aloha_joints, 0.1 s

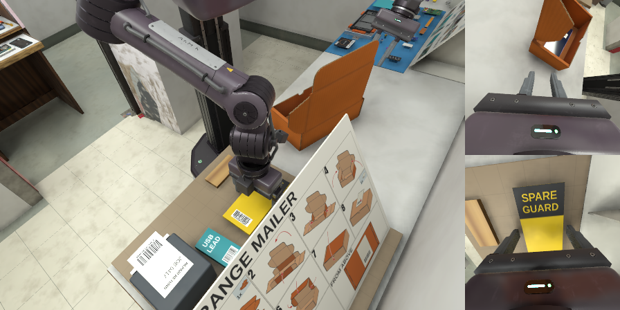R joints 95 31 -124 70 -61 14 24, 576 -257 33, 0 0 -100, 96 30 0, 98. L joints 82 75 -94 102 -59 27 59, 458 254 128, 4 -61 -79, -89 -38 25, 32. Torso joints 732. Base. Camera 877 -444 627, -58 28 -77, 55 83 -11
[1.440, 1.306, -1.637, 1.783, -1.031, 0.480, 1.027, 0.29, 1.657, 0.545, -2.167, 1.218, -1.069, 0.247, 0.415, 0.89, 0.732, 0.000, 0.000, 0.000]

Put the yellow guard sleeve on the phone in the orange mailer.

[1.440, 1.306, -1.637, 1.782, -1.031, 0.480, 1.027, 0.29, 1.657, 0.544, -2.167, 1.217, -1.070, 0.248, 0.415, 0.86, 0.732, 0.000, 0.000, 0.000]
